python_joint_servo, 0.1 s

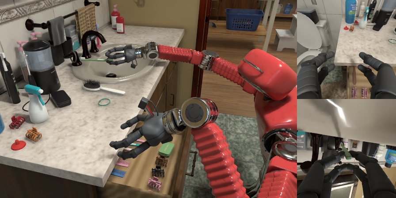R joints 128 37 -84 65 66 -22 -76, 957 -228 903, 94 33 -12, -35 92 -18, 6, tips 18 -10 145, 18 12 148, -18 5 145, -18 -4 145. L joints 118 74 -40 114 -106 88 -56, 628 420 937, 85 0 -53, 0 -100 0, 62, tips 18 39 147, 18 -39 147, -18 -39 147, -18 39 147. Torso joints 51. Camera 413 917 1392, 23 -82 -52, -96 -27 -1
right.servo_j([2.227, 0.644, -1.458, 1.135, 1.150, -0.384, -1.324])
right.gripper.move(0.006)
right.move_thumb(0.018, -0.010, 0.145)
right.move_index(0.018, 0.012, 0.148)
right.move_middle(-0.018, 0.005, 0.145)
right.move_ring(-0.018, -0.004, 0.145)
left.servo_j([2.061, 1.296, -0.701, 1.998, -1.842, 1.542, -0.980])
left.gripper.move(0.062)
left.move_thumb(0.018, 0.039, 0.147)
left.move_index(0.018, -0.039, 0.147)
left.move_middle(-0.018, -0.039, 0.147)
left.move_ring(-0.018, 0.039, 0.147)
torso.move(0.051)

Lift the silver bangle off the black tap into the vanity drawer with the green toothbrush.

right.servo_j([2.226, 0.645, -1.459, 1.135, 1.151, -0.382, -1.328])
right.gripper.move(0.000)
right.move_thumb(0.018, 0.018, 0.129)
right.move_index(0.019, -0.034, 0.111)
right.move_middle(-0.018, -0.033, 0.115)
right.move_ring(-0.018, 0.035, 0.114)
left.gripper.move(0.063)
